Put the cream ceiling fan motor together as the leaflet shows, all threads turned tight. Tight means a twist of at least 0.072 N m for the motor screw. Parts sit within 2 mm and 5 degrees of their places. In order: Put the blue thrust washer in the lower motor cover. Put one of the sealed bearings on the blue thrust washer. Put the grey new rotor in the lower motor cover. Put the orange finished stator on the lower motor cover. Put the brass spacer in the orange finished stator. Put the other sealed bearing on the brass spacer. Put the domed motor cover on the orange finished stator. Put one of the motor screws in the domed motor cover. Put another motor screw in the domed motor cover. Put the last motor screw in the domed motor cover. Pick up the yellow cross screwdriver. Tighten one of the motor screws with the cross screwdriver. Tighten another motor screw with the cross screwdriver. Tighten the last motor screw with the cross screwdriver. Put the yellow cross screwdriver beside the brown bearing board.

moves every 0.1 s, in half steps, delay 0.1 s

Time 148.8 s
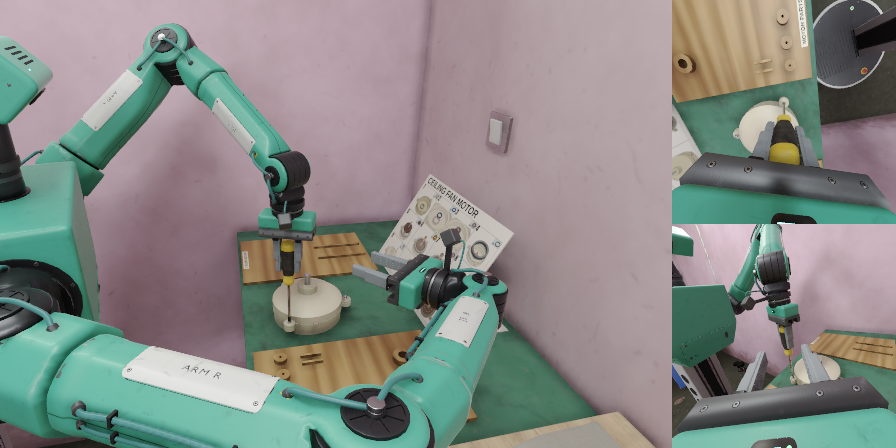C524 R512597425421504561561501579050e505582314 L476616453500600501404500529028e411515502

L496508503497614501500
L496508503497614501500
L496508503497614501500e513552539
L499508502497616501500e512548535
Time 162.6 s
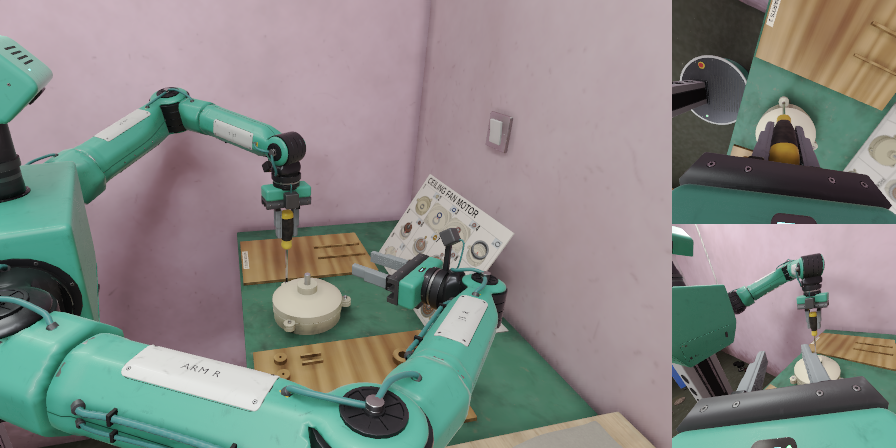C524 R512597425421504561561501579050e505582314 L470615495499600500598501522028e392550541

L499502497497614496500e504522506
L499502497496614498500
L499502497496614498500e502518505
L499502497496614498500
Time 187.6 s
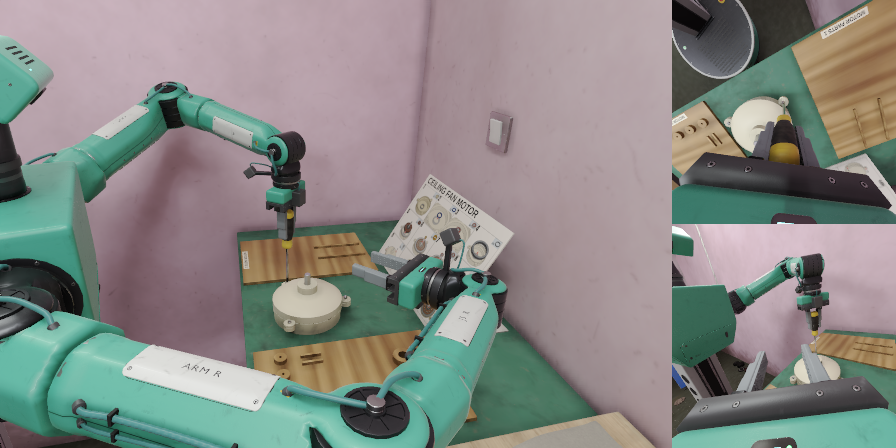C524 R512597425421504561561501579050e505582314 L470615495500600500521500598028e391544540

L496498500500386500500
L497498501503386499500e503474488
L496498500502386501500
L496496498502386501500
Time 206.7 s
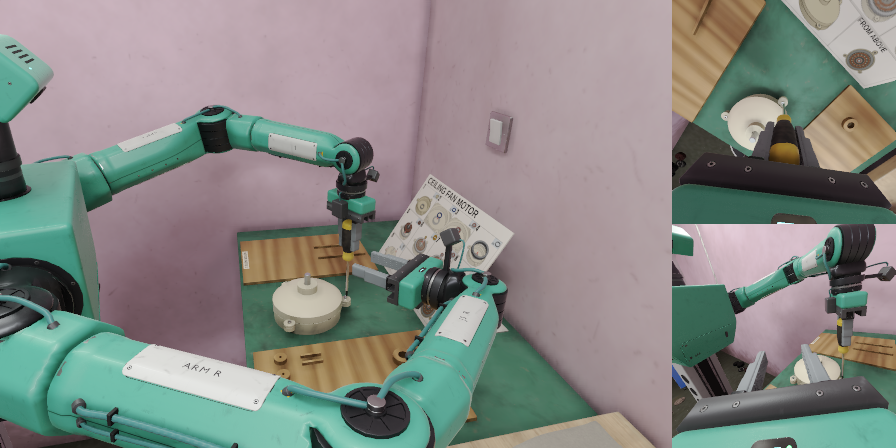C524 R513597425421504561561501579050e505581314 L508614479500600500582500442028e424555519

L497498501502386501500e503484488
L496498503502386501500
L496496503501386498500
L496496503501386498500
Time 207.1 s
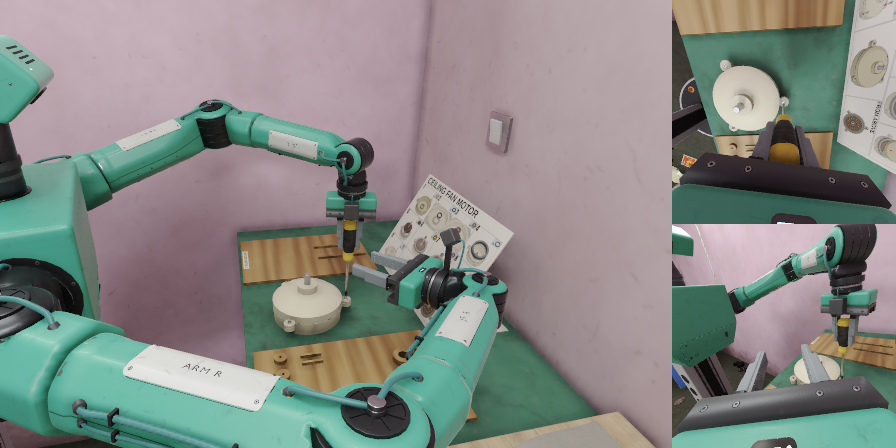C524 R513597425421504561561501579050e505581314 L508614479500600500598500521028e424551518

L496498505500386500500
L495500502500386500500e503482488
L496498500502386501500
L496496500502386501500
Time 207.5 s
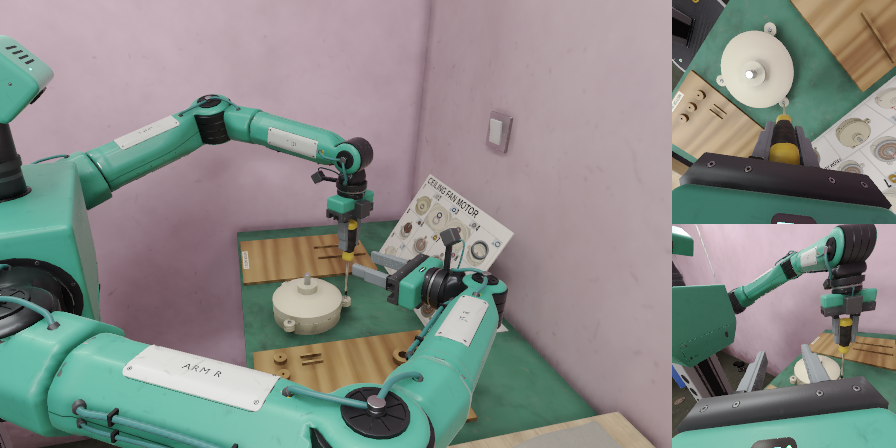C524 R513597425421504561561501579050e505581314 L508614479500600500552500585028e423547516

L496498500503386499500
L496498503503386499500
L496498500500388500500e503478484
L496496500500388500500
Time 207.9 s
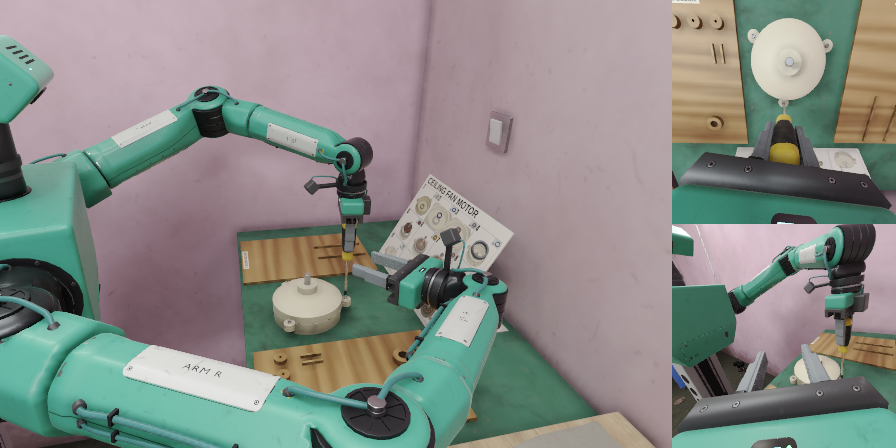C524 R513597425421504561561501579050e505581314 L508614479500600500473500596028e423543514

L496496500501386498500
L496498500503386499500
L496498500500386500500
L496498498500386500500
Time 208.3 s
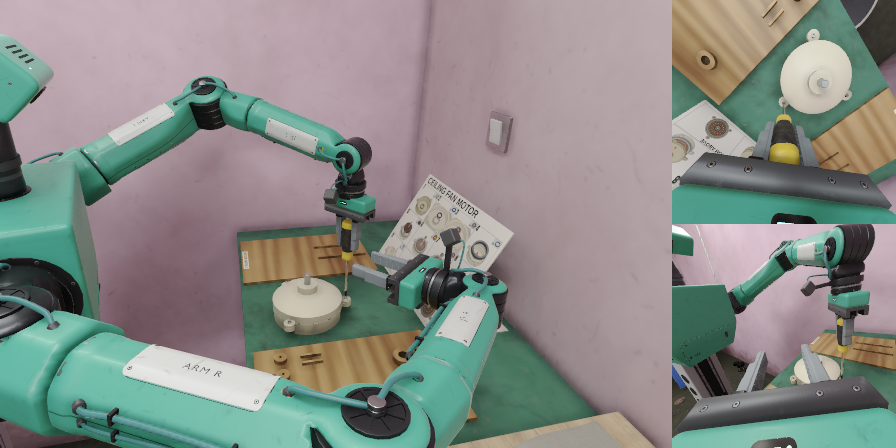C524 R512597425421504561561501579050e505581314 L508614479500600500411500546028e423537511

L497498501500386500500e506476474
L497498501502394501500
L497502501500432500500
L496508500
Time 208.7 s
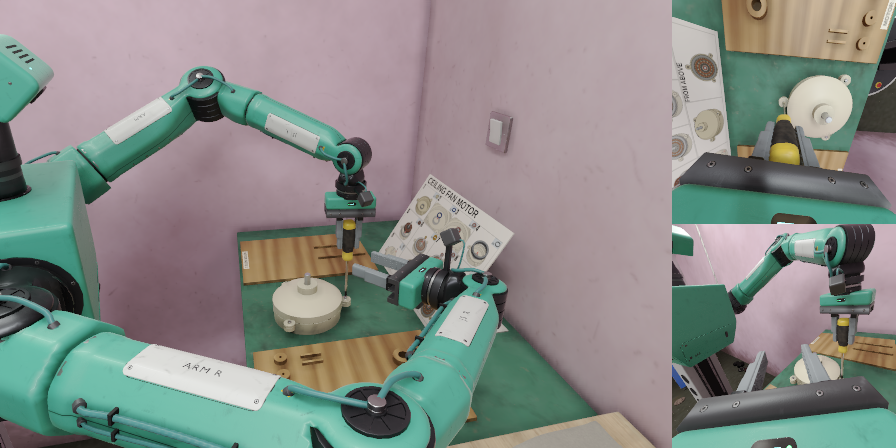C524 R513597425421504561561501579050e505581314 L508614479500600500404500472028e423532507

L496506503500496500500
hold
hold
hold
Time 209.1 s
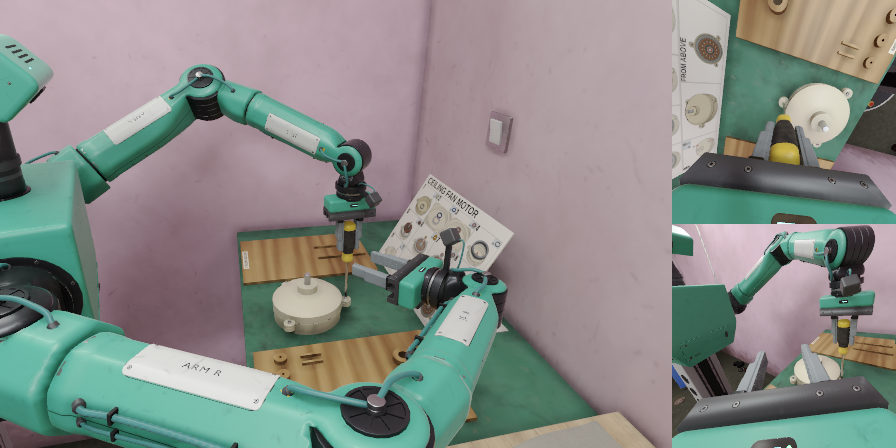C524 R512597425421504561561501579050e505581314 L508615479500600500406500467028e423532507

L496502500500546500500
L496504500498592499500
L497506501497614501500
L496506503497616501500
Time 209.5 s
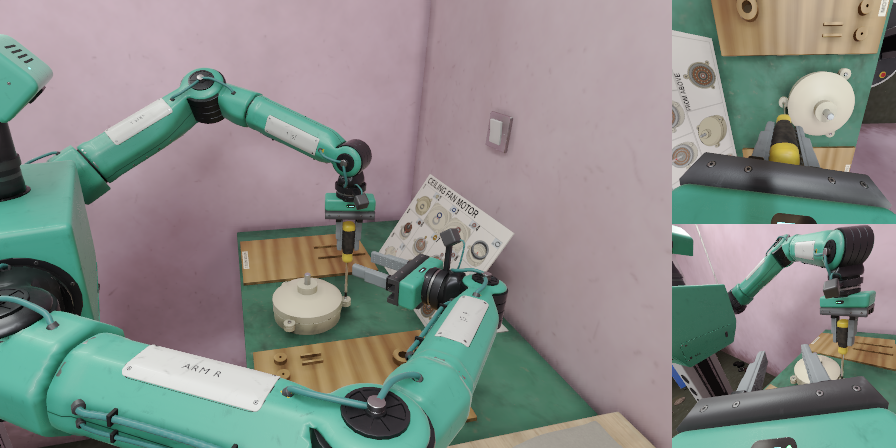C524 R512597425421504561561501579050e505581314 L508615479500600501401500517028e423536510

L497506501497616501500
L497506501497616501500e506534516
L497506501497614501500
L497506501497616501500
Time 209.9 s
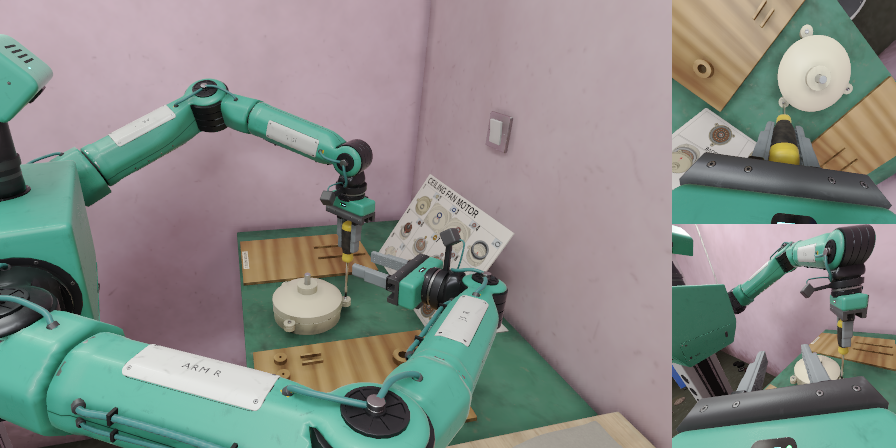C524 R512597425421504561561501579050e505581314 L508615479500600501445499584028e424542513

L497506501497616501500
L496506503497616501500e504530511
L496506503497616501500
L497506501498614499500
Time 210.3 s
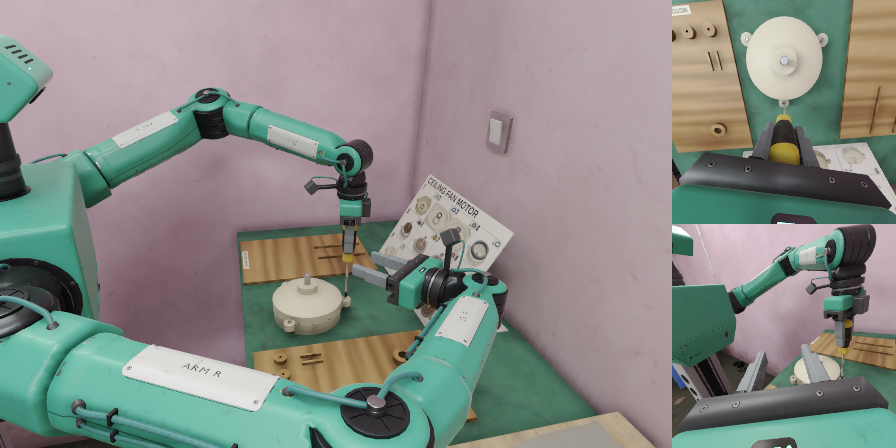C524 R512597425421504561561501579050e505581314 L508615479500600500524500597028e424547516

L497506501500614500500
L497506501498616499500
L497506501497616501500e506526505
L497506501498616499500
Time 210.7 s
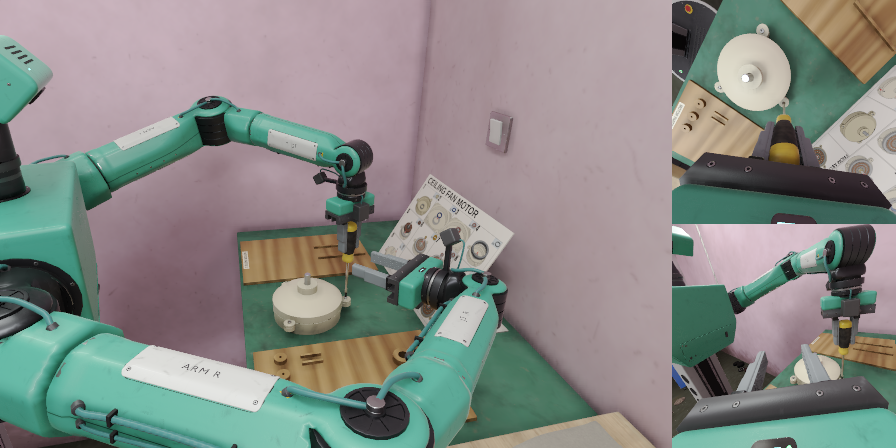C524 R512597425421504561561501579050e505581314 L508615479500600500587500549028e424551518

L497506501498616499500
L497506501498616499500
L497506501498616499500e505520503
L498506499498616499500
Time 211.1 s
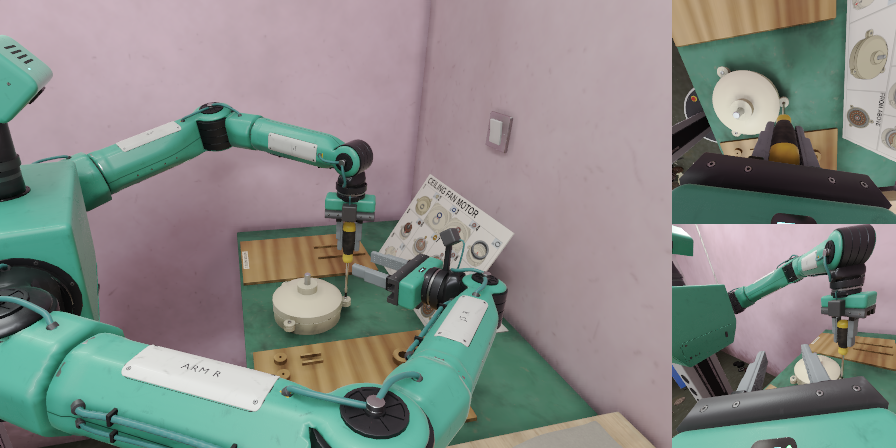C524 R512597425421504561561501579050e505581314 L508615479500600500595500470028e424555519

L498506499498614499500
L498506499498616499500
L498506499498616499500
L498504499498608499500e504516502
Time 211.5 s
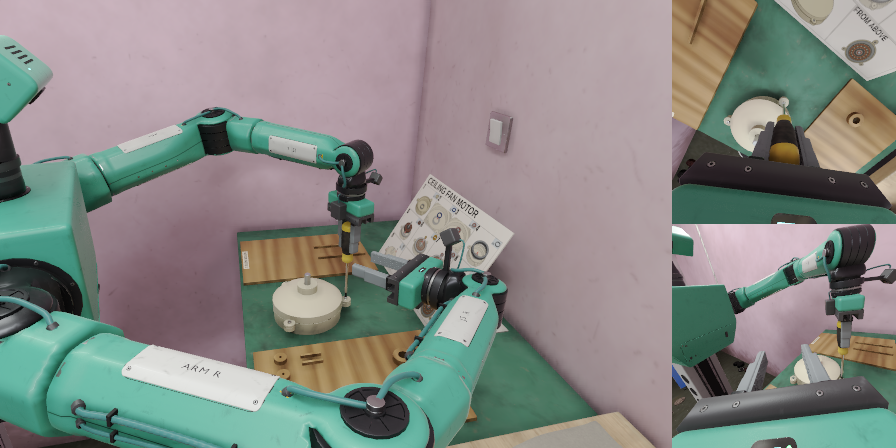C524 R512597425421504561561501579050e505581314 L508615479500600501544501410028e425558520

L498498499496570498500
L498492499496522498500
L498492499499462497500
L498492499499416497500
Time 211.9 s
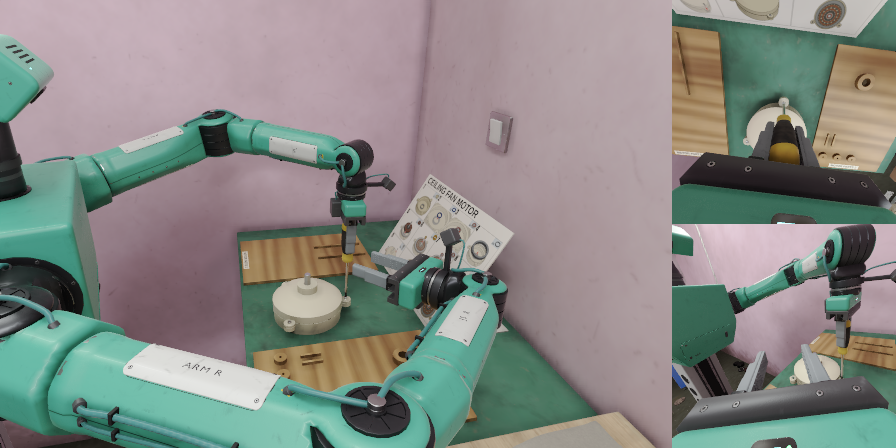C524 R513597425421504561561501579050e505581314 L508615479500600500527500404028e425558520

L497496501500392500500
L497498501500386500500e502486492
L499498502500386500500
L498496504503386499500
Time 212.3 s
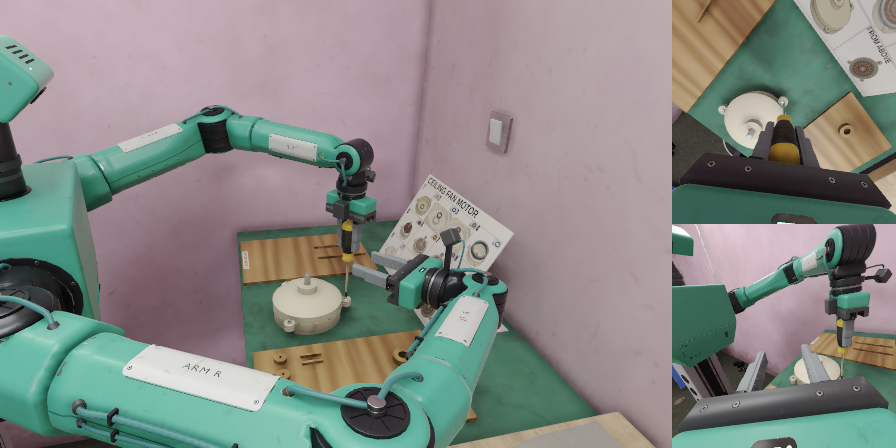C524 R513597425421504561561501579050e505581314 L508615479500600500587500451028e424555519

L496496503503386499500
L495498502501386498500
L496498503500386500500e502486492
L496498503500386500500
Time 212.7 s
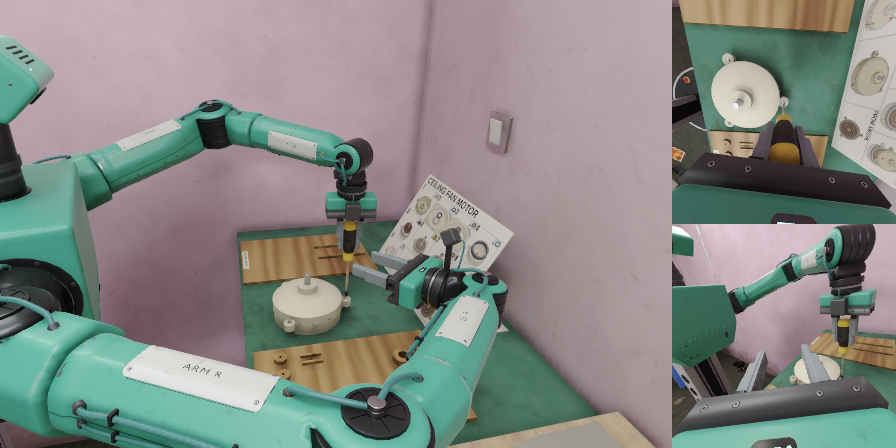C524 R513597425421504561561501579050e505581314 L508615479500600500595500531028e424552518

L497496501500386500500
L496498500500386500500e501482489
L495498502502386501500
L495496502503386499500
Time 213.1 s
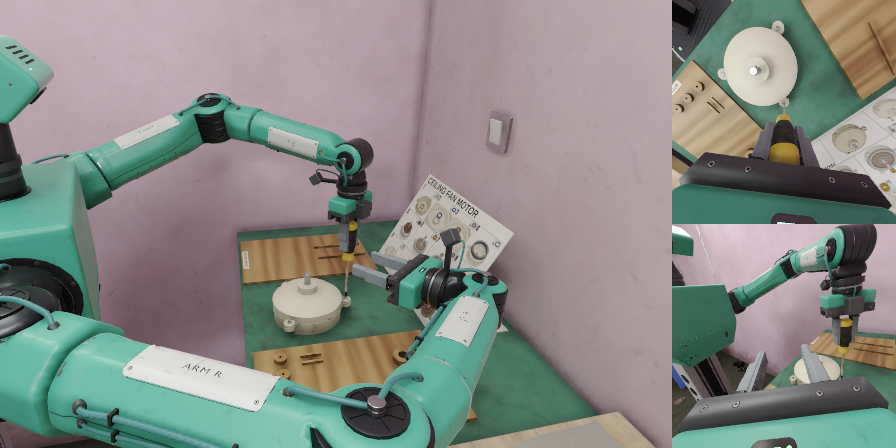C524 R513597425421504561561501579050e505581314 L508614479499600500543500590028e424547516

L496498500503388499500
L497498501500388500500
L496498500500386500500
L495498502502384501500e504478482
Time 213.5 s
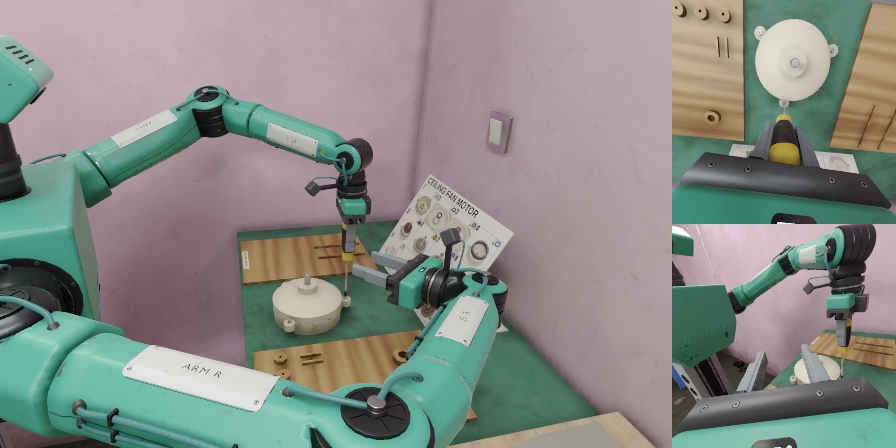C524 R513597425421504561561501579050e505581314 L508615479500600500464500593028e423543515

L496496500503386499500
L498496499501386498500
L496498500500386500500
L496500500500386500500e505476476
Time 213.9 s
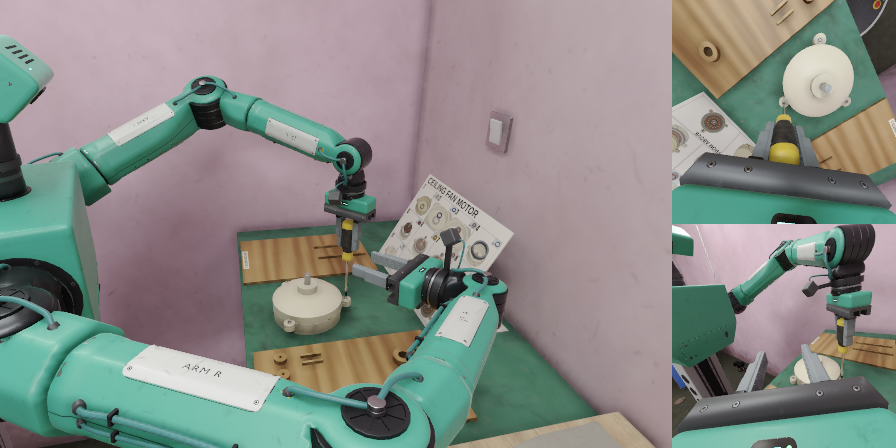C524 R512597425421504561561501579050e505581314 L508615479500600500407500537028e423538511

L497498501502386501500
L497496501502394501500
L498502499500432500500
L496508500
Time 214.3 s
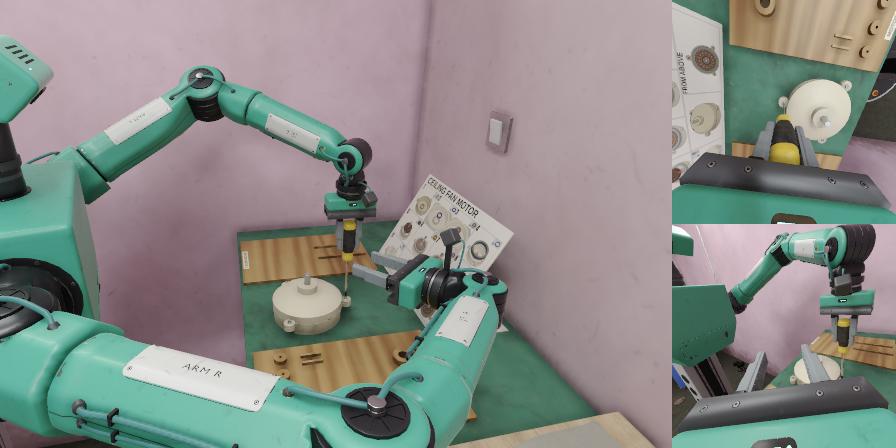C524 R513597425421504561561501579050e505581314 L508615479500600500405500469028e423533507

L495508502500496500500
hold
L497504501
hold
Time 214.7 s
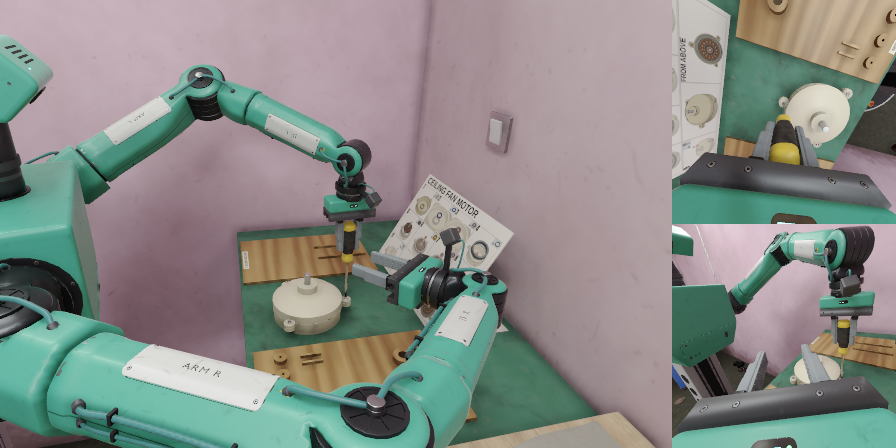C524 R512597425421504561561501579050e505581314 L508615479500600500406500467028e423533507

L497504501500508500500
L496504500498546499500
L496506500498588499500
L496506503497610501500
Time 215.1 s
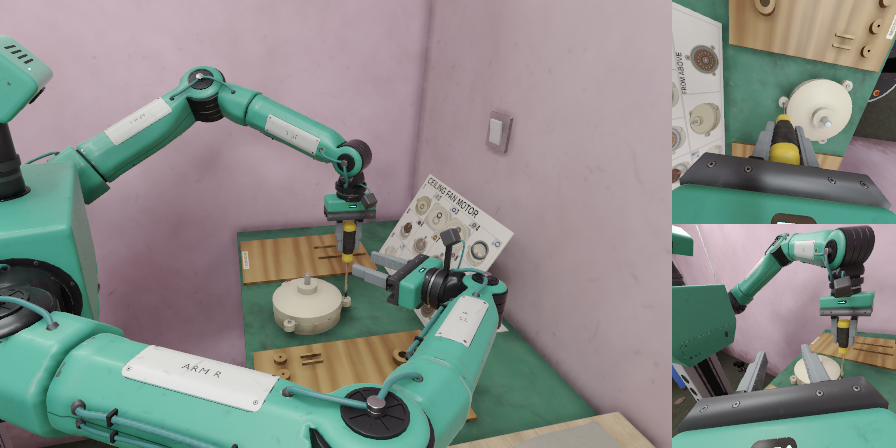C524 R512597425421504561561501579050e505581314 L508615479500600501400500497028e423535509

L496506503497616501500
L497506501497616501500
L497506501498616499500e507532514
L497506501498616499500
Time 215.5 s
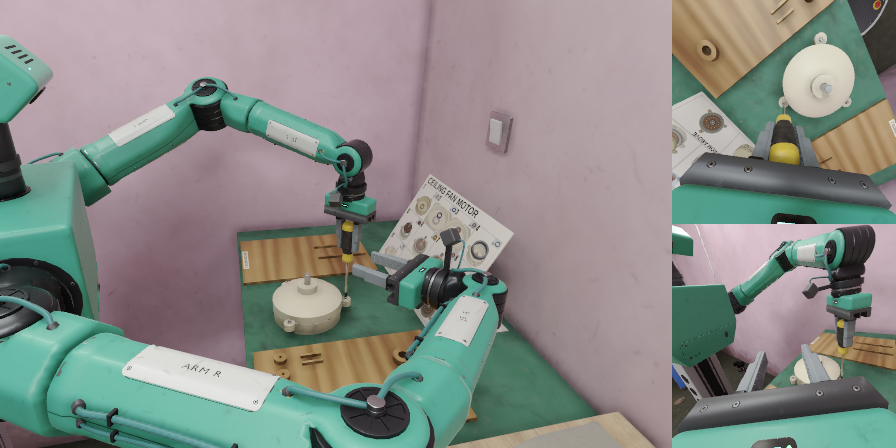C524 R512597425421504561561501579050e505581314 L508615479500600500429500570028e423541513

L497506501498616499500
L497506501497616501500
L497506501497616501500
L497506501497618501500e505528509
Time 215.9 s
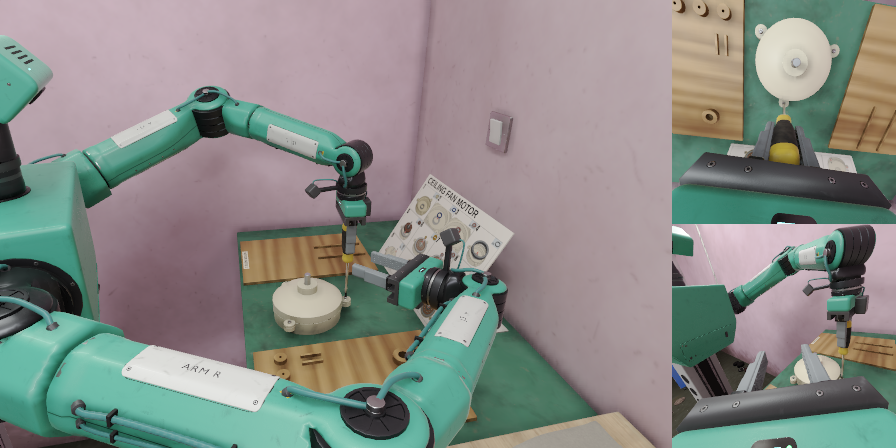C524 R513597425421504561561501579050e505581314 L508615479500600501502499600028e424546515

L497506501498618499500
L497506501498616499500
L497506501498616499500
L497506501497616501500
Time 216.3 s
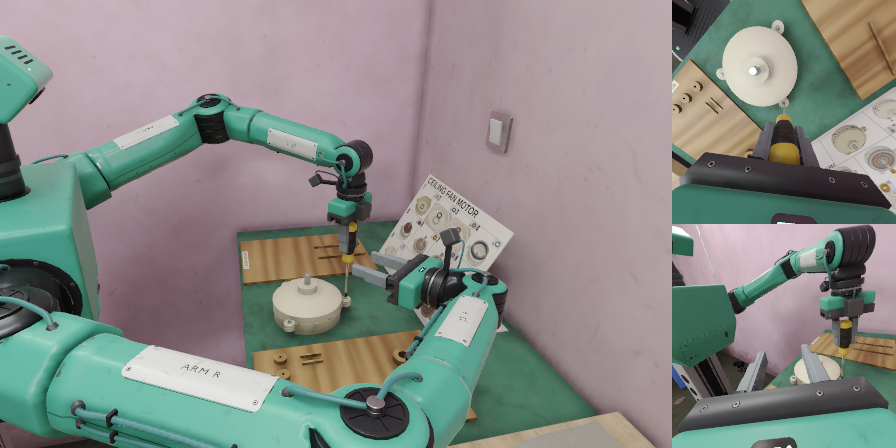C524 R512597425421504561561501579050e505581314 L508615479500600501575500566028e424550517

L497506501498616499500e504522506
L497506501498616499500
L497506501498616499500
L498506499498616499500
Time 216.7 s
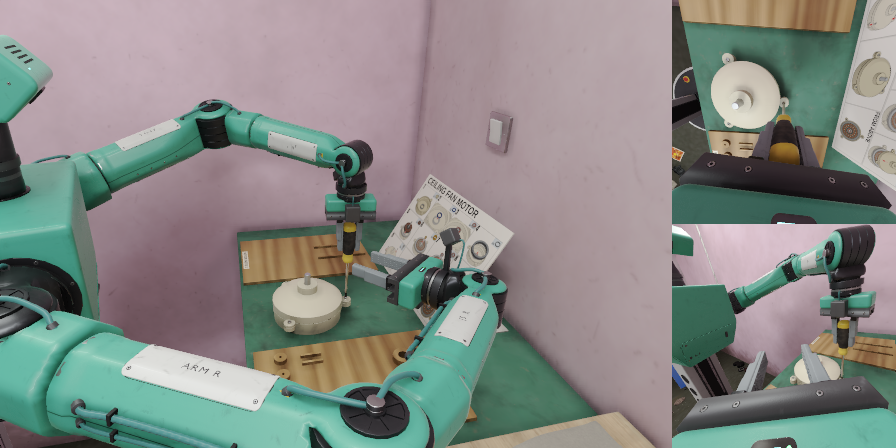C524 R512597425421504561561500579050e505581314 L508615479500600501600500491028e424554519

L498506499498616499500
L498506499498616499500e505522503
L497506501498616499500
L497506501498616499500
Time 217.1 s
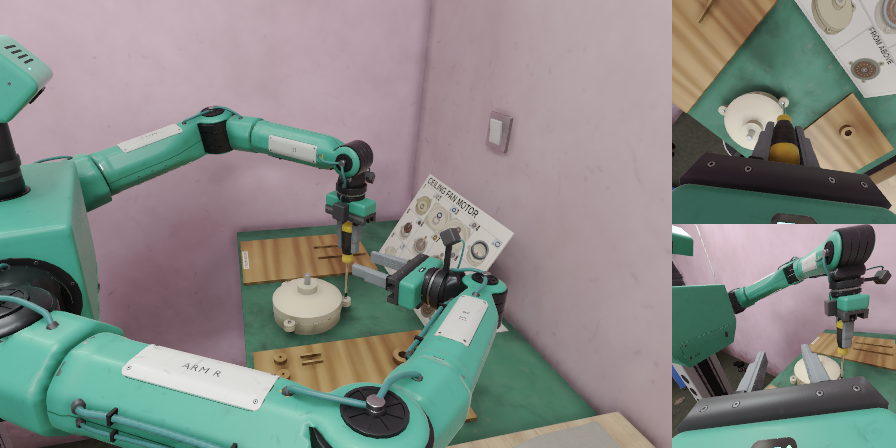C524 R512597425421504561561501579050e505581314 L508616479500600501561501421028e425557519

L497504501498608499500
L498498499498572499500
L498492499498522499500e501500498
L498492499498462499500e500490496
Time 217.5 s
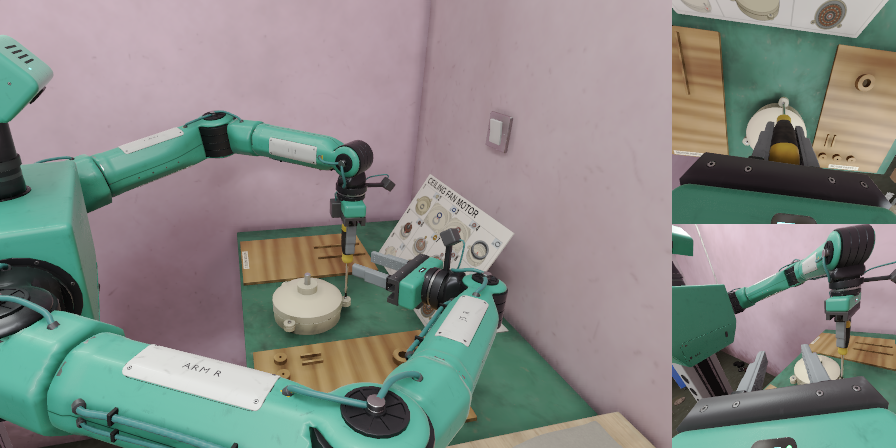C524 R513597425421504561561501579050e505581314 L508615479499600501516501401028e425559520

L498492499499414497500
L497496501501392498500
L496496503500388500500
L498498504500386500500
